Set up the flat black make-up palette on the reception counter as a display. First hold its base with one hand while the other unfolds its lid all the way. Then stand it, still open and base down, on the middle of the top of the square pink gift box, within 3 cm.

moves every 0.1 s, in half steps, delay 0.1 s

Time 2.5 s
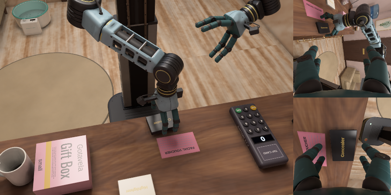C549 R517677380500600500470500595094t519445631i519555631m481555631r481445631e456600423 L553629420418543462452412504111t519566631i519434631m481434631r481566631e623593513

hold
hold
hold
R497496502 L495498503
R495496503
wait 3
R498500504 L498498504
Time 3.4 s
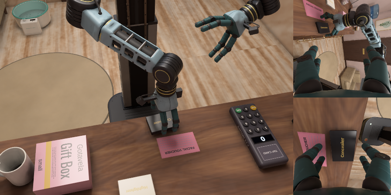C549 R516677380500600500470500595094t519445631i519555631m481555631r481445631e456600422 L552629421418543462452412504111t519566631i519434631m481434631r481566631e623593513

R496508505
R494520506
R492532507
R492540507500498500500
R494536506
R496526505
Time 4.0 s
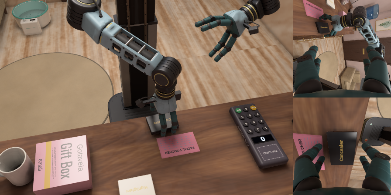C549 R516681381500600500470500595094t519445631i519555631m481555631r481445631e456602423 L552629421418543462452412504111t519566631i519434631m481434631r481566631e623593513

R498514504
hold
L497500499
R497506499t500501501
Rt500502501
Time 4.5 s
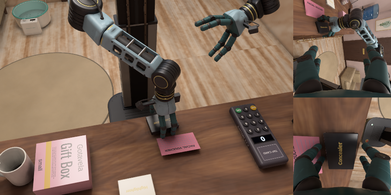C549 R515684382500600499469501595094t519444631i519555631m481555631r481445631e456603423 L552629421418543462452412504111t519566631i519434631m481434631r481566631e623593513

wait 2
R497502502t499503501i500496501m500496501r500504501
R497498502t499507501i500490501m500490501r500510501
R497496502t500511501i500483501m500483501r500517501
Rt500515501i500478500m500478500r500522500
Rt500515500i500480499m500480499r500520499
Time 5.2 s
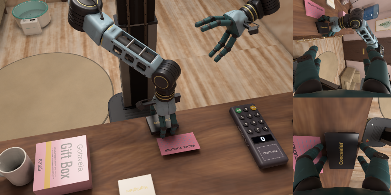C549 R516684381500600499469501595081t519449632i519547632m481547632r481453632e456603423 L552629421418543462452412504111t519566631i519434631m481434631r481566631e623593513

Rt500511499i500481498m500485498r500517498
Rt500512498i500482497m500481497r500520497
hold
hold
Rr500519497
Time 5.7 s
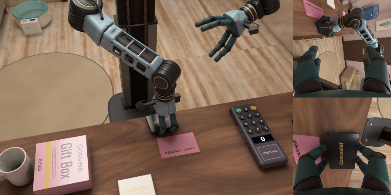C549 R516684381500600500469500595063t519459631i519538631m481538632r481460632e456603423 L552629421418543462452412504111t519566631i519434631m481434631r481566631e623593513

hold
hold
R497488502 L491500501498500504500
R497472502 L483502498494500510500
R497442502 L469506495491500519500
R497412502499500498500 L457508490487498526500
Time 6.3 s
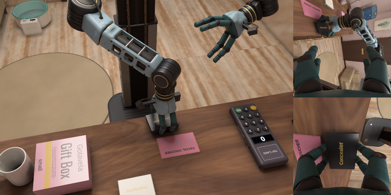C549 R515681381500600500469500595063t519459631i519538631m481538632r481459631e456602423 L551629420417539461455411505111t519566631i519434631m481434631r481566631e623594513

R494388506500498493500e461436485 L446512487484498532500
R490380511504496486500 L440514484483496538500
R482390520510492469500 L437514483480496542500e490546455
R473404530515488450500 L436514482479496543500e484560454
R466418536520484435500 L434516483479496543500
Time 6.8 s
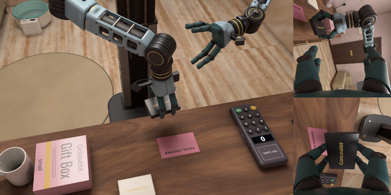C549 R515662383507600501467501594063t519459631i519538631m481538632r481459631e446591420 L541631417411516458476404515111t519566631i519434631m481434631r481566631e622600507

R460424539520480428500 L433516481480496542500
R461426541520480423500 L434514483480496542500
R461428541520480423500 L436512482482496541500
R463430540520480423500 L438506481483496535500
R463430540520480423500 L437500479487496526500
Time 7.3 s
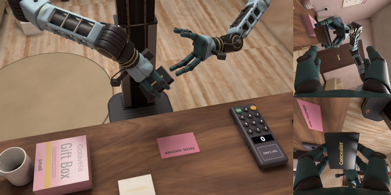C549 R508644392557580519457509590063t519459631i519538631m481538632r481459631e416594424 L526634413412480456507405529111t519566631i519434631m481434631r481566631e616617497

R466432541522480422500 L441492479491498517500
R468434540521482425500 L448488479e461546477
R473444532518484436500 L460488484e469534486
R480458525513488451500 L472490488
R488474516509492467500 L485494495
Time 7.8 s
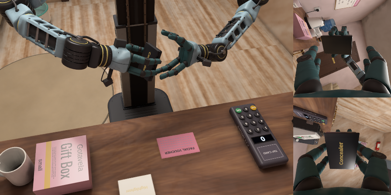C549 R503630399584540537453521586063t519459631i519538631m481538632r481459631e402605432 L515632408415469457517408534111t519566631i519434631m481434631r481566631e607629491

hold
hold
hold
hold
L499498503
hold
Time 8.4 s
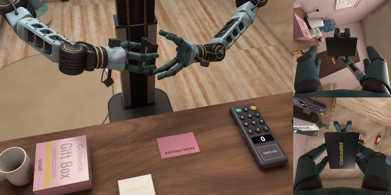C549 R502627401587530540453523585063t519459631i519538631m481538632r481459631e401608434 L514632407415469457516407534111t519566631i519434631m481434631r481566631e605630491

R501500506 L502498503
hold
hold
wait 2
L489494497
R501498502 L476488491
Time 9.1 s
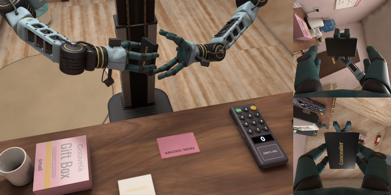C549 R502627401587530540453523585063t519459631i519538631m481538632r481459631e401608434 L514632407415469457516407534111t519566631i519434631m481434631r481566631e606630491

L460482484
L453480479
L457482481
L470488488
L485492495
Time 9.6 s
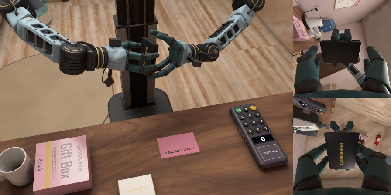C549 R502627401587530540453523585063t519459631i519538631m481538632r481459631e401608434 L506629403415469457517408534111t519566631i519434631m481434631r481566631e601632486

hold
hold
Lt500494500i500506500m500506500r500494500
Lt500488500i500512500m500512500r500488500
L499500503t500488500i500512500m500512500r500488500
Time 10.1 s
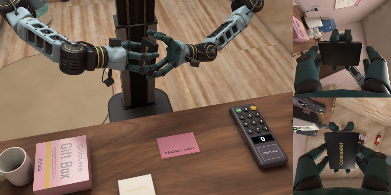C549 R502627401587530540453523585063t519459631i519538631m481538632r481459631e401608434 L505628403415469457516407534109t519563631i519437631m481437631r481563631e600632485

Lt500492500i500501500m500501500
R499500503 Lt500500501i500505502m500505502r500497502
Lt500494502i500518504m500517504r500487503
Lt500486503i500531504m500531504r500477504
Lt500485502r500475502
Lt500485502
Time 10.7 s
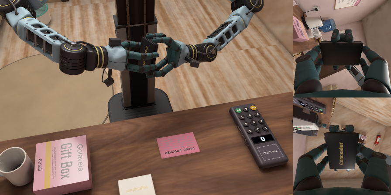C549 R502627401587530540453523585063t519459631i519538631m481538631r481459631e401608434 L505628403415469457516407534095t519554632i519443632m481443632r481554633e600633485

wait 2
R503500501499496503500t500505500i500492499m500492499r500510499
R504498500500492504500t500499500i500499500m500499500r500500501
R505498497t500498500i500502500m500502500r500498500
R507498496t500496500i500503500m500503500r500496500
R501496495t500494500i500507500m500507500r500494500
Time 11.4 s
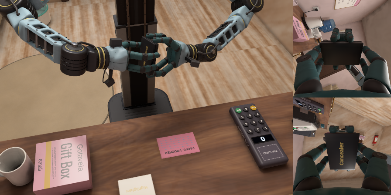C549 R502627401585531543450522584067t519458631i519541631m481541631r481458632e403608433 L505628402415469457516407534094t519554632i519443632m481443632r481554633e600633485

R496494493t500498500i500503500m500503500r500497500
R489492493500500500500t500499500i500503500m500503500
R483492491r500499500
R481490491t500506500i500490500m500490500r500509500
R479490487t500514500i500478499m500478499r500520499
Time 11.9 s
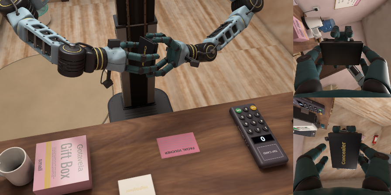C549 R501626399585531543449522584076t519454631i519547631m481547631r481454632e403607432 L505628403415469457516407534094t519554632i519443632m481444633r481554633e600633485

R479488484t500521498i500466495m500466495r500532495
R482486481499500503500t500519497i500466493m500467493r500530493
R486486480496498509500t500495500i500506500m500506500r500492500
R491484480493496516500t500492501i500515502m500515502r500485502
R495484480486494524500t500491501i500518503m500518503r500482503 L501498502
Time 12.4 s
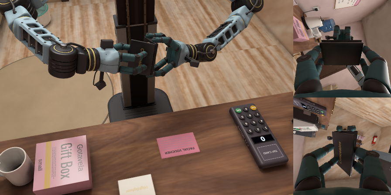C549 R497624395584534543448521583035t519470630i519522629m481522629r481478629e403606432 L505628403415469457516407534094t519554632i519444633m481444633r481554633e600633485

R501482478483494531500t500500501i500505501m500505501r500495501
R507482480478492538500
R513482483477490544500t500505500i500496500m500496500r500504500
R515484486473488546500t500507499i500490499m500490499r500510499
R516486488472488544500t500514497i500478495m500478495r500522495
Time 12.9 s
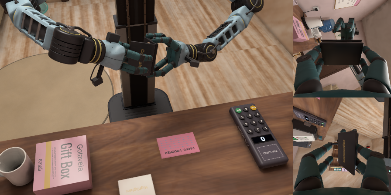C549 R497621390570558542439518577046t519469631i519532631m481531631r481469631e410598427 L505628402415469457516407534094t519554632i519444633m481444633r481554633e600633485

R516486491471490542500t500521494i500468489m500468489r500532489
R514488492472490539500t500519494i500472489m500472489r500528489
R515488494473490537500t500495503i500509504m500510504r500490504
R513490495474490531500t500491505m500516507r500486506
R512492497480490525500t500490505i500519507m500518507r500484506
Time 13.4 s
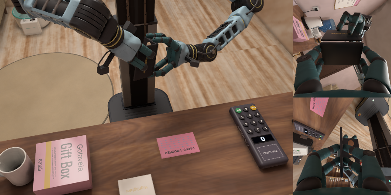C549 R500619387546582533428512569011t519484629i519512627m481511627r481487628e419588423 L505628403415469457516408534094t519554632i519444633m481444633r481554633e600633485

R508494498483492519500t500498501i500506502m500506502r500495502
R506496499487494514500t500504498i500492498m500493498r500508498
R504496500490496511500t500506500i500494500m500494500r500506500
Ri500495500m500495500r500505500
R501498502496498505500t500502500i500496499m500496499r500504499
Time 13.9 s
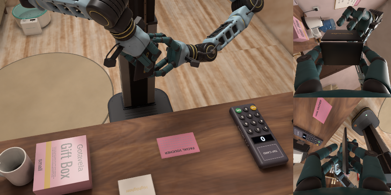C549 R501619386534591526424510564018t519483631i519518631m481517631r481483631e425583421 L505628402415469457516407534094t519554632i519444633m481444633r481554633e600633485

R499498503498496504500t500511496i500482493m500482493r500518493
R499498503500492504500t500514494i500477490m500478490r500523490
R499498503502490503500t500518491i500472485m500472485r500528485
R499498503502490503500t500516491i500472482m500472482r500527482
hold
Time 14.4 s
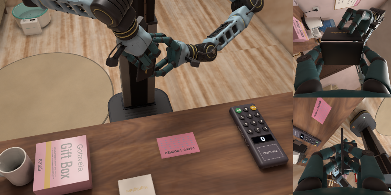C549 R501619386530592527421508560000t519493627i519508628m481508628r481493628e427582421 L505628402416469456516408534094t519554632i519444633m481444633r481554633e600633485

Rt500514492 Lt500484502i500526502m500526502
Rr500527482
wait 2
Lt500492501i500513502m500513502r500487502
Lt500499500i500499500m500499500r500499500
Lt500502500i500498500m500498500r500502500
Lt500504500i500496500m500496500r500504500
Lt500504501i500497501
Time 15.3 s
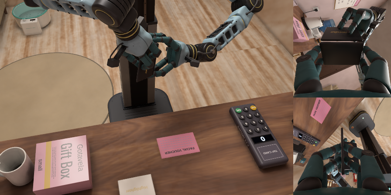C549 R501619386529592528420507559000t519493627i519508628m481508628r481493628e429582421 L505628402416469456516408535098t519556632i519441632m481441632r481556633e600633485

hold
Lt500503500i500499500m500499500r500503500
Lt500503499i500498499m500498499r500504499
R490496499 L506502506t500505499i500496499m500496499r500505499
R476490491 L516506512t500504499i500496499m500496499r500505499
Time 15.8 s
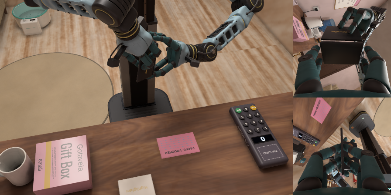C549 R501619386529592528419507559000t519492627i519507628m481508628r481493628e429582421 L505628403415469457516407534108t519562632i519438632m481438632r481561632e600633485

R456490477496498505500 L535512521t500503499i500497499
R436494458491494512500 L555518530r500502499
R424508440480490525500 L561520534m500499500
R422528425468486540500 L555518530
R424546417460482551500t500514493r500527481 L538514522
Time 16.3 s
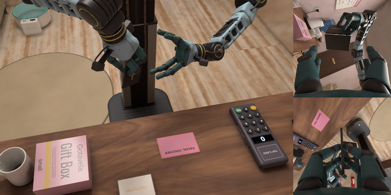C549 R490619378520595522417505555000t519492627i519507628m481508628r481493628e427580421 L514631407415469456516407534111t519566631i519434631m481434631r481566631e605631490

R425554412454478557500
R424558410452478560500
R423560411451478559500 L500500504
R423560411449478560500e523506496
R423560411451476559500e521512497
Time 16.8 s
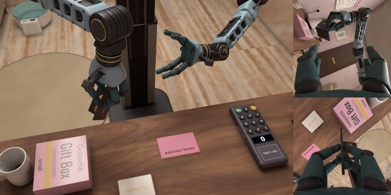C549 R473631358480598491411486544000t519492628i519507628m481508628r481493628e433579421 L518633409415469457516407534111t519566631i519434631m481434631r481566631e607630494

R424560410452476560500 Le502496492
R425562412451476559500
R433564421455480554500
R447568436462482543500
R462564459473488530500
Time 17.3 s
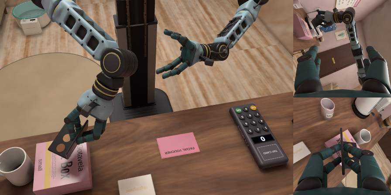C549 R457644339448574457416463539000t519492628i519507628m481508628r481493628e437584420 L518633409415469457516407534111t519566631i519434631m481434631r481566631e608629493

R481556479
R493538495 L499498503
R498520501
hold
hold
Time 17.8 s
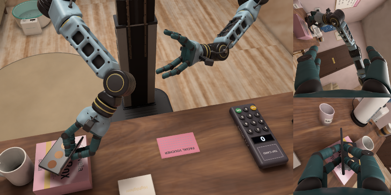C549 R454653334443564449418459539000t519492628i519507628m481508628r481493628e441591420 L518633409415469457516407534111t519566631i519434631m481434631r481566631e608629493

hold
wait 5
R495506503
R493514504
R491524505
R492530507
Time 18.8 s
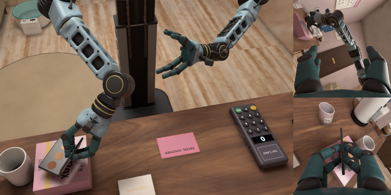C549 R453654334443564449418459539000t519492628i519507628m481508628r481493628e440591420 L518633409415469457516407534111t519566631i519434631m481434631r481566631e608629493

R494526506
R496518505
R498508504t500513493
hold
hold
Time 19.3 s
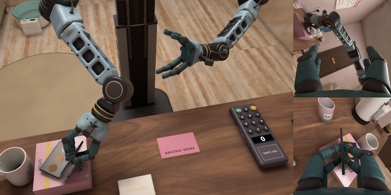C549 R452659335443564449418459539000t519492628i519507628m481508628r481493628e441594420 L518633409415469457516407534111t519566631i519434631m481434631r481566631e608629493

hold
R499498503t500507497i500486492m500485492r500515492
Rt500501500i500501500m500501500r500501500
Rt500498500i500502500m500502500r500498500
Rt500496500i500504500m500504500r500496500
Rt500490501i500509501m500509501r500490501
Rt500488503i500512502m500511502r500487502
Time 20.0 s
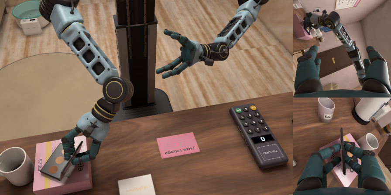C549 R452659335443564449418459539006t519489628i519511628m481511629r481489628e441594420 L518633409415469457516407534111t519566631i519434631m481434631r481566631e608629493

Ri500510502
Rm500506502
Rt500498501i500503501r500497501
hold
R502494508t500494501i500506501m500506500r500494501
R512484516t500494500i500506500
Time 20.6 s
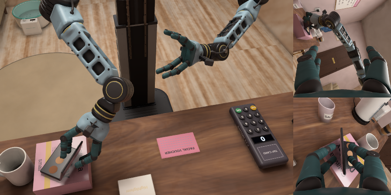C549 R453659335443564449418459539028t519478631i519522631m481522631r481477631e441594420 L518633409415469457516407534111t519566631i519434631m481434631r481566631e608629493

R527464531
R547440544m500503500
R557412555
R559390558
R551388551
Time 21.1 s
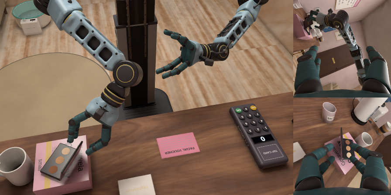C549 R460649342444564448418459539040t519472631i519528631m481528631r481472631e439588420 L518633409415469457516407534111t519566631i519434631m481434631r481566631e608629493

R540400541
R525430527
R514460515
hold
hold
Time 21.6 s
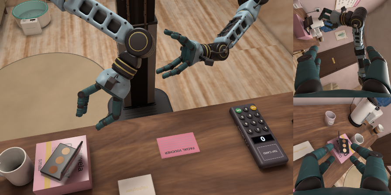C549 R467633348443564448418459539040t519472631i519528631m481528631r481472631e439577421 L518633409415469457516407534111t519566631i519434631m481434631r481566631e608629493

hold
hold
hold
hold
hold
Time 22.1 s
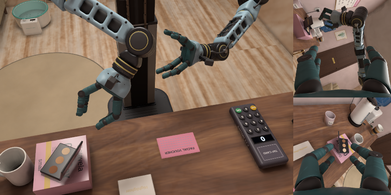C549 R467632348443564449418459539040t519472631i519528631m481528631r481472631e439577421 L518633409415469457516407534111t519566631i519434631m481434631r481566631e608629493

hold
hold
hold
hold
hold
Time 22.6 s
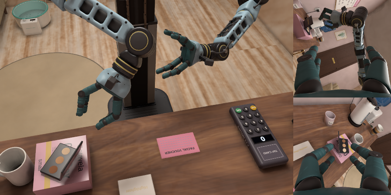C549 R467632348443564449418459539040t519472631i519528631m481528631r481472631e439577421 L518633409415469457516407534111t519566631i519434631m481434631r481566631e608629493

done
